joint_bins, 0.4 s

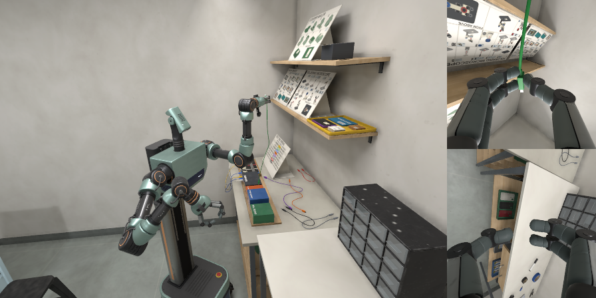R joints 33 57 129 84 -99 -3, 470 -272 1152, 45 38 -81, 52 62 59, 21, tips 0 -20 130, 12 19 131, -12 18 130. L joints 85 -13 93 -99 -91 -81, 441 396 1560, 7 100 -3, -99 7 -14, 3, tips 0 10 145, 12 -10 146, -12 -10 147. Torso joints 701. Base. Camera 956 -963 1800, -49 79 -35, 86 50 -8

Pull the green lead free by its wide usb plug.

125 136 121 122 130 137 43 128 128 128 128 128 128 128 128 128 148 122 115 179 129 124 0 128 130 129 128 127 128 128 127 128 128 128 128 128
